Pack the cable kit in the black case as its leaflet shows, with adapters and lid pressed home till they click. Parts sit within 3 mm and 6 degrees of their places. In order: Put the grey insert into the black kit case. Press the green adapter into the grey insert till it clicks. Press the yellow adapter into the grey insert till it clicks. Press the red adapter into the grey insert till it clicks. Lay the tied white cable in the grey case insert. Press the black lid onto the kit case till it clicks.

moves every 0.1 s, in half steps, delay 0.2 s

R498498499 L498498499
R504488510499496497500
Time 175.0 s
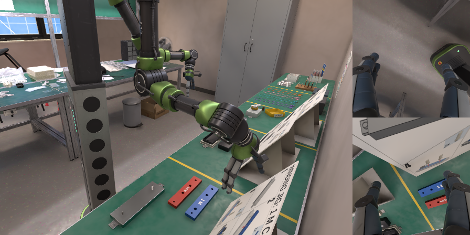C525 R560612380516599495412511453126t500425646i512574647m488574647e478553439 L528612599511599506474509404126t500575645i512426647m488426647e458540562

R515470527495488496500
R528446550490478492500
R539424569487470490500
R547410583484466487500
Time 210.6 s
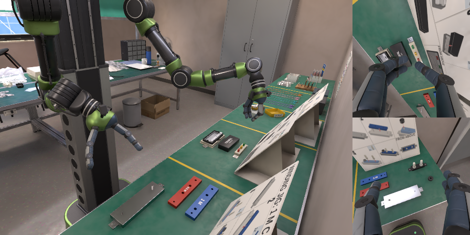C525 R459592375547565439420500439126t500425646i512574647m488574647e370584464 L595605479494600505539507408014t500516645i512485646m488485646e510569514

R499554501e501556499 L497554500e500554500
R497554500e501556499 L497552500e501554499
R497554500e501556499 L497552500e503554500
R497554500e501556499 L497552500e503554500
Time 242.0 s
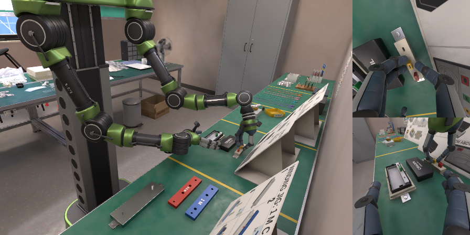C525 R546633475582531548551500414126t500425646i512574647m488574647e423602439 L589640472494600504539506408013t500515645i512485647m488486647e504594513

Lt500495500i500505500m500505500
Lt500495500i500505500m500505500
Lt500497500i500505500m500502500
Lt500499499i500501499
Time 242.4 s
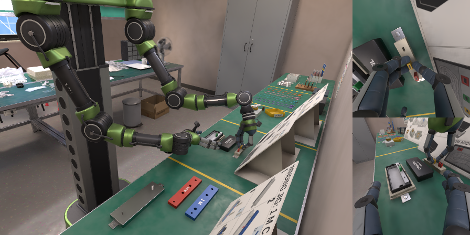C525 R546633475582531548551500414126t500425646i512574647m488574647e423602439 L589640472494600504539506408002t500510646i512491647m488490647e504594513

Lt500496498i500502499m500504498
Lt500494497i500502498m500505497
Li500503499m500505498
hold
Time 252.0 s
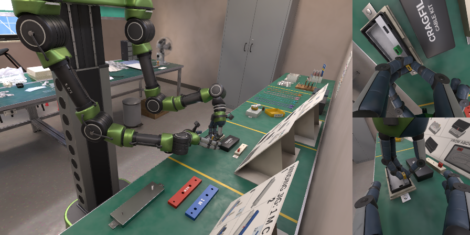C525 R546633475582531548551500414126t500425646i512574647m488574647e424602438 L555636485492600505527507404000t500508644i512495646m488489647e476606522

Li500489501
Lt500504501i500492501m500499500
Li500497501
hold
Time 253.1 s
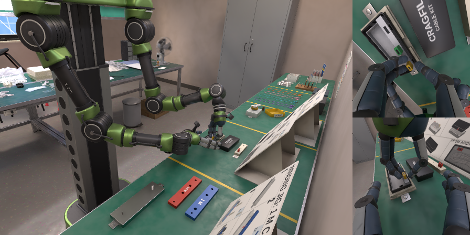C525 R546633475582531548551500414126t500425646i512574647m488574647e424602438 L555636485492600505527507404014t500516645i512485646m488485647e476606522

L539444470500496497500
L563462452500492497500
L581482439501488499500
L594496432500488497500
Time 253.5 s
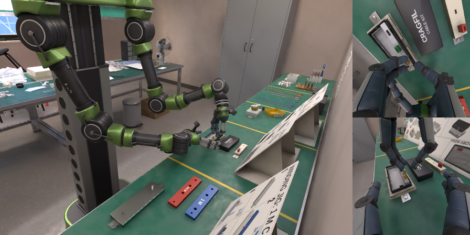C525 R546633475582531548551500414126t500425646i512574647m488574647e424602438 L560628482493600504529506405014t500516645i512485646m488485647e483604520

L596502429500486497500
L592506433500488494500
L583512438500488494500
L556522457
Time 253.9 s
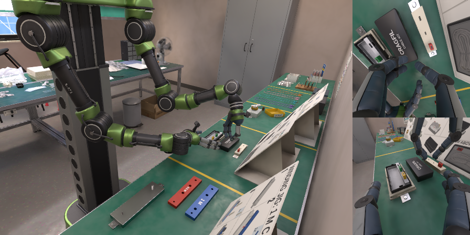C525 R546633475582531548551500414126t500425646i512574647m488574647e424602439 L576628471493600504536507407014t500516645i512485646m488485647e496598513

L532530475
L511526491
L503516497
hold
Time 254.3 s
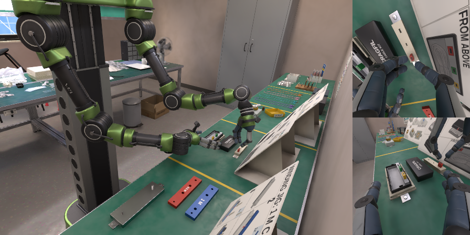C525 R546633475582531548551500414126t500425646i512574647m488574647e423602439 L584632465494600504539506408014t500516645i512485646m488485647e501595510

L497502500
hold
hold
hold
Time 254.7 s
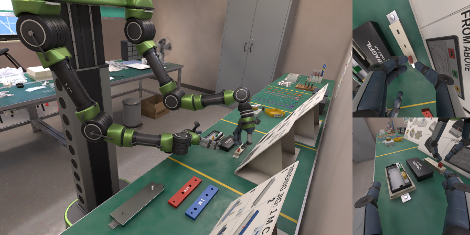C525 R546633475582531548551500414126t500425646i512574647m488574647e423602439 L584633465495600504539506408014t500516645i512485646m488485647e501595510

L497512500500498500500
L497524500
L497532500
L497530500
L497520500
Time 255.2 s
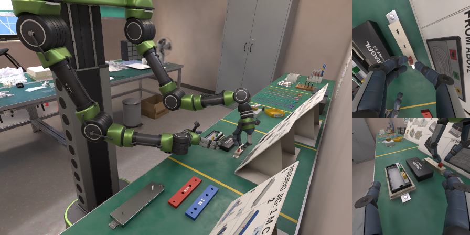C525 R546633475582531548551500414126t500425646i512574647m488574647e423602439 L584636465495600504540506408014t500516645i512485646m488485647e501595510

L497512500
hold
hold
hold
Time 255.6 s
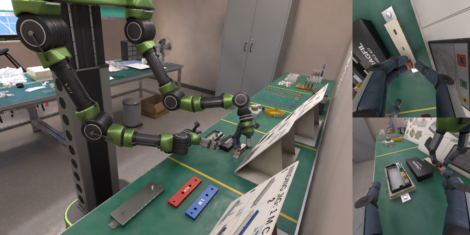C525 R546633475582531548551500414126t500425646i512574647m488574647e423602439 L584639465495600504540506409014t500516645i512485646m488485647e500595510

Lt500495500i500504500m500505500
hold
Lt500495500i500504500m500505500
Lt500495500i500504500m500505500
Lt500495500i500504500m500505500
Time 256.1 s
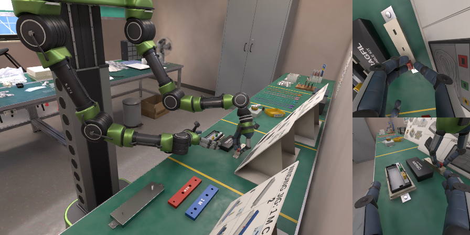C525 R546633475582531548551500414126t500425646i512574647m488574647e423602439 L584640465495600504540506409007t500512645i512488646m488488647e500596510

Lt500499500i500504500m500501500
Li500505500
Lt500496498i500501499m500504498
Lt500493497i500502499m500506498
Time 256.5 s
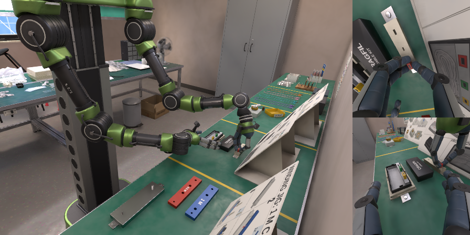C525 R546633475582531548551500414126t500425646i512574647m488574647e423602439 L584639465495600504540506409002t500510646i512491647m488490647e500595510

Lt500494498i500500499m500505498
hold
Lt500496499i500501499
Li500502499
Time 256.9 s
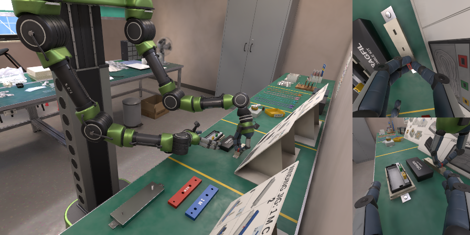C525 R546633475582531548551500414126t500425646i512574647m488574647e423602439 L584640465495600504540506409000t500508645i512491646m488491647e500596510

hold
hold
Lt500496498
L497496500
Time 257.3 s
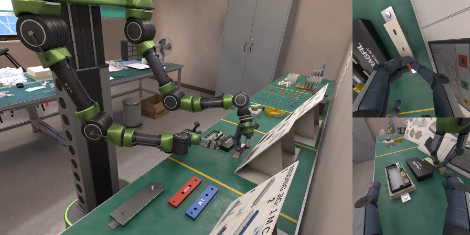C525 R546633475582531548551500414126t500425646i512574647m488574647e423602439 L584640465495600504540506409000t500508646i512491646m488491647e500596510

L497482500m500506498
L496466502
L492444512
L484434529
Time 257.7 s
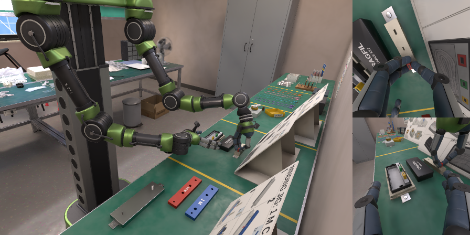C525 R546633475582531548551500414126t500425646i512574647m488574647e423602439 L584638465495600504540506409000t500508645i512491646m488491647e500595510

L470446562t500495498
L454468594
L443486617i500503499
L437494627
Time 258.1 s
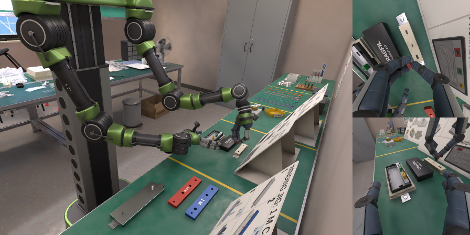C525 R546633475582531548551500414126t500425646i512574647m488574647e423602439 L580629473495600504540506409000t500508645i512491646m488491647e497598514

L438496628
L441498620
L455508592501498501500
L470518559
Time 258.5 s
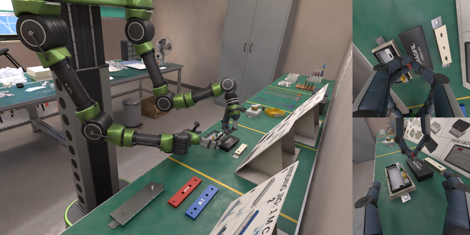C525 R546633475582531548551500414126t500425646i512574647m488574647e424602439 L571629494495600504540505409000t500508645i512492646m488491647e487603522

L483520530
L491516513
hold
hold
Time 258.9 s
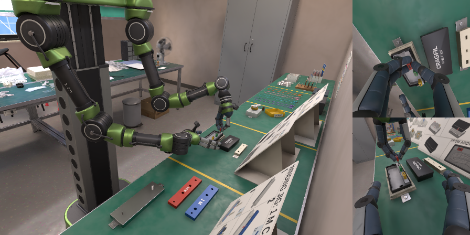C525 R546633475582531548551500414126t500425646i512574647m488574647e424602438 L567631501495600504541506409000t500508645i512492646m488491647e483605525

hold
L497498500
hold
hold
L497498500
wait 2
L499498499502504504500
L500500497503508506500
L500502497503508506500
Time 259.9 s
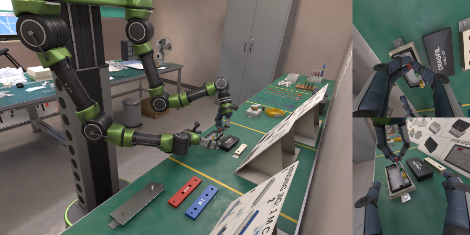C525 R546633475582531548551500414126t500425646i512574647m488574647e424602438 L567632502494600504541506409000t500508645i512492646m488491647e483605525

hold
L497502500501502501500
L497502500
L497504500
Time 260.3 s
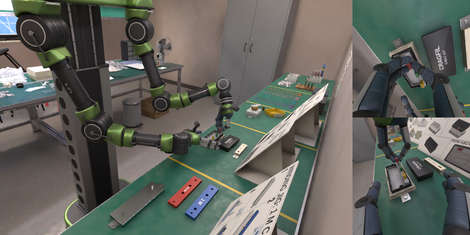C525 R546633475582531548551500414126t500425646i512574647m488574647e424602438 L567632501492599506537508408000t500508645i512492646m488491647e484604525

hold
L497502500
L497502500
hold
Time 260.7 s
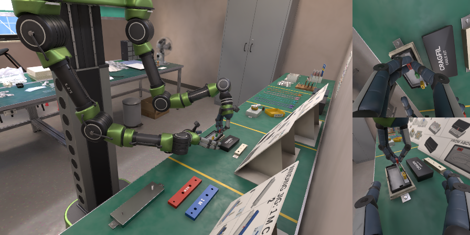C525 R546633475582531548551500414126t500425646i512574647m488574647e424602438 L567633501492599506537509408000t500508645i512492646m488491647e484604525

hold
hold
L497500500500502500500t500494498m500508497
L497500500500504500500t500490495i500506497m500511495
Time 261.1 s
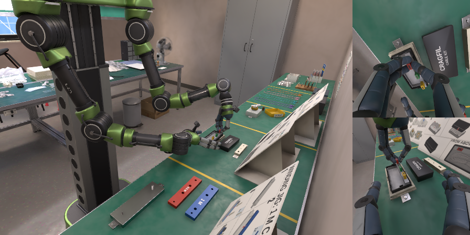C525 R546633475582531548551500414126t500425646i512574647m488574647e424602438 L567634501492599506537509408000t500508645i512492646m488491647e484604525

L499500499500506500500t500487494i500508497m500513494
Li500508497
L499502499500506500500m500514494
L497504500501506499500
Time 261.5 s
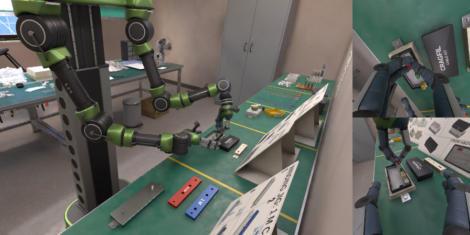C525 R546633475582531548551500414126t500425646i512574647m488574647e424602438 L567634501492599506535509407000t500507645i512494645m488491647e485604525

L497506500
L497506500
L497508500
L497508500
